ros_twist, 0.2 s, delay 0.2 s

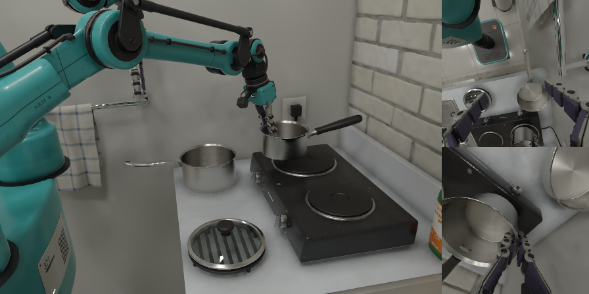R 663 329 159, 25 7 -97, -42 90 -4, 5. L 300 311 315, 0 0 -100, 0 100 0, 116. Camera 370 -642 550, 13 91 -39, 98 -17 -6

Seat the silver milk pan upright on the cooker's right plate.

right_twist: {linear: {x: 0.018, y: -0.197, z: 0.000}, angular: {x: -0.02, y: 0.00, z: 0.53}}
right_gripper: {position: 0.000}
left_twist: {linear: {x: 0.000, y: 0.000, z: 0.000}, angular: {x: 0.00, y: 0.00, z: 0.00}}
left_gripper: {position: 0.116}
